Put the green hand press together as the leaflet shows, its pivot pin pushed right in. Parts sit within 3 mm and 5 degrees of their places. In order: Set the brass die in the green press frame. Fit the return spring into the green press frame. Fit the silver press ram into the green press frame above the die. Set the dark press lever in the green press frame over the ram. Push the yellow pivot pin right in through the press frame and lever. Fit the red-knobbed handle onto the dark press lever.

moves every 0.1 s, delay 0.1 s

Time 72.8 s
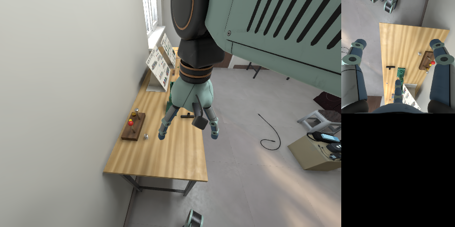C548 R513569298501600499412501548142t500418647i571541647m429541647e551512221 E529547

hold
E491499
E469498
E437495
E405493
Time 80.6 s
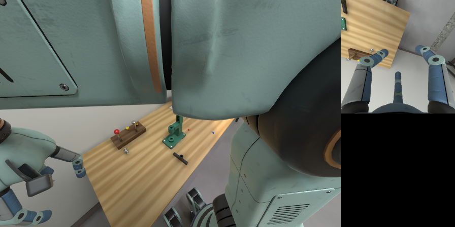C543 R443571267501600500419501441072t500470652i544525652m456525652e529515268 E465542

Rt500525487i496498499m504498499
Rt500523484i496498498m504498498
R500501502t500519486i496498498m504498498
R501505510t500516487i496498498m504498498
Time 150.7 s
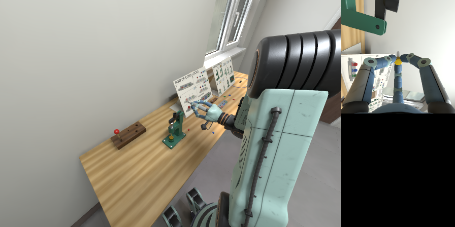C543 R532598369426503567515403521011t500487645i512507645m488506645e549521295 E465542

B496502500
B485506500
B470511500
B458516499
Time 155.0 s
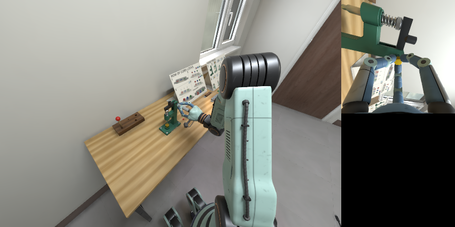C543 R513614386426501567517403520011t500486645i512506646m488506645e545533313 E465542

R494500505
R496500504
R497500503
hold
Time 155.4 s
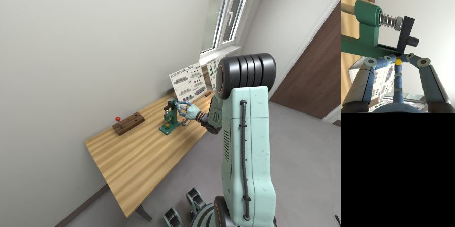C543 R511614389426501567517403520011t500486645i512506645m488506645e543534314 E465542

hold
Rt500510495i488492493m512493494
Rt500499500i499500500m501500500
Rt500498500i502501500m498501500
Rt500496500i503502500m497502500
Rt500489500i510506500m490506500
R498500502t500481501i517510501m483510501
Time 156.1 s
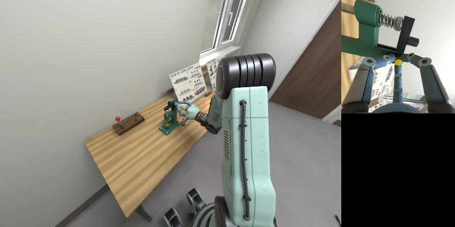C543 R511614389426501567517403520015t500484645i513507645m487507645e543534314 E465542

Rt500479501i519512501m481511501
Rt500481501i518511501m486508501
Rt500486502i505503501m497502501
Rt500490502i498499501m502499501
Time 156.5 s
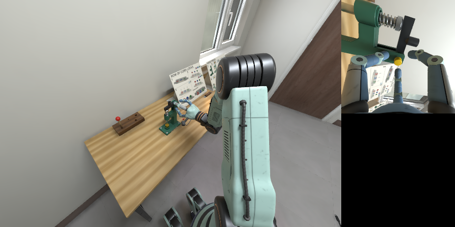C543 R511614389426501567517403520054t500466645i531518646m469517646e543534314 E465542

Ri495497501
Rt500496502
Rt500497502
Rt500499502m501500500
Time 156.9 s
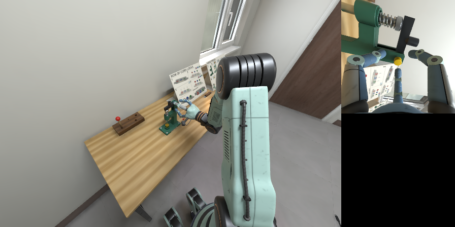C543 R511614389426502567516403520054t500461646i529517647m471517647e543534314 E465542

Rt500499502
Rt500500502
Rt500501501
Rt500502501
R501499499t500502500
R507499492t500503500
R509495485500502498500t500503499
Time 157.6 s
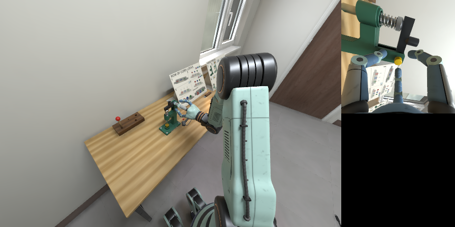C543 R511614388426502567516403521052t500464648i529517647m472517647e543533313 E465542

R504488481498504494500t500503499
R495483481497506489500
R488481484496508486500
R480477486496508485500
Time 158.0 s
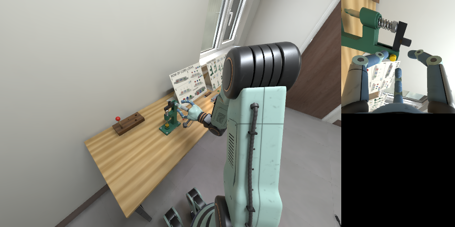C543 R513609381431510571508403522050t500467647i529517647m472517647e541525301 E465542

R471470485496507485500
R463472487496505487500
R455481492494502490500
R449492499491501492500
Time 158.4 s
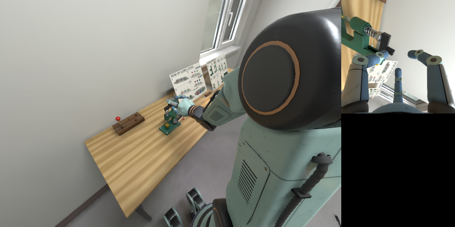C543 R501599375442528577490404527050t500467647i529517647m472517647e536514272 E465542

R448505504488501492500
R448513507485502492500
R449515509484503492500
R450513508484504492500
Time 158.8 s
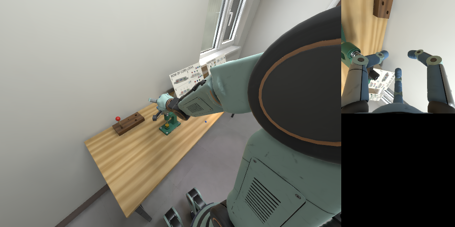C543 R478600376449548572479412543050t500467647i529517647m472517647e536514270 E465542

R451512506483505491500
R452510503483505492500
R452510500483505493500
R454509498483505493500
